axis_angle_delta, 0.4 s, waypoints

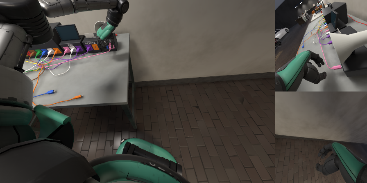R 395 -386 359, 1 1 -100, 96 -27 0, 24, tips 15 27 124, 24 66 125, 6 66 125, -10 40 66, -21 39 59. L 585 403 81, 8 10 -99, 62 -78 -3, 23, tips 15 -28 124, 24 -65 125, 6 -66 125, -10 -40 66, -22 -39 60. Base. Head 21 46. Camera 164 29 384, 48 25 -84, 35 -93 -8

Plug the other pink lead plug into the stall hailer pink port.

right position: 0.0 0.0 0.0; gripper: 2.4; thumb: 0.0 0.0 0.0; index: 0.0 0.0 0.0; middle: 0.0 0.1 0.0; ring: 0.0 0.0 0.0; little: 0.0 0.0 0.0
left position: -5.3 -2.1 3.1; rotation: -0.43 0.79 0.45 0.2; thumb: 0.0 -0.1 0.0; index: 0.0 0.0 0.0; middle: 0.0 0.0 0.0; ring: 0.0 0.0 0.0; little: 0.0 0.0 0.0
base: 0.0 0.0 0.0
head: -0.1 0.0
